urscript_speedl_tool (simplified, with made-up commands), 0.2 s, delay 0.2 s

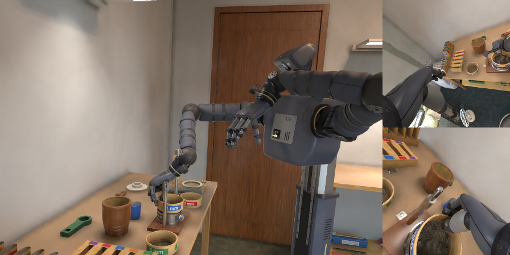R -117 442 1057, -6 100 -1, -99 -6 -8, 0, tips 14 40 124, 24 51 125, 4 51 124, -10 43 56, -22 42 51. L 174 145 852, 0 100 0, 91 0 42, 96, tips 15 12 123, 21 -106 124, 4 -106 125, -13 -107 122, -28 -104 102. Base. Camera 528, 1 12 99, 100 -4 0

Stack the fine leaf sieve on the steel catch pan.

right: speedl(in_tool([0.003, 0.005, 0.025, 0.13, 0.01, 0.00]), a=5)
right: rq_move(255)
right: set_thumb([0.000, 0.000, 0.000])
right: set_index([-0.004, -0.006, -0.005])
right: set_middle([0.000, 0.000, 0.000])
right: set_ring([0.000, 0.000, 0.000])
right: set_little([0.000, 0.000, 0.000])
left: speedl(in_tool([0.000, 0.000, 0.000, 0.00, 0.00, 0.00]), a=5)
left: rq_move(0)
left: set_thumb([0.000, 0.000, 0.000])
left: set_index([0.000, 0.000, 0.000])
left: set_middle([0.000, 0.000, 0.000])
left: set_ring([0.000, 0.000, 0.000])
left: set_little([0.000, 0.000, 0.000])
set_base([0.000, 0.000, 0.00])
